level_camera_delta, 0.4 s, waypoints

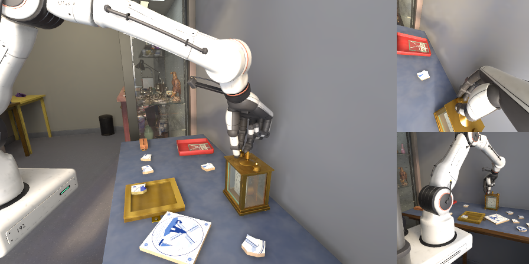R 128 242 593, -1 100 1, 63 0 78, 14, tips 21 48 177, 34 83 178, 9 84 178, -14 57 89, -30 56 80. Base. Camera 398, 0 30 96, 100 1 0

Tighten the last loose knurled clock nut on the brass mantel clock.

R499501501499551500486t501509498i499496498m499494497r500501493l500501495
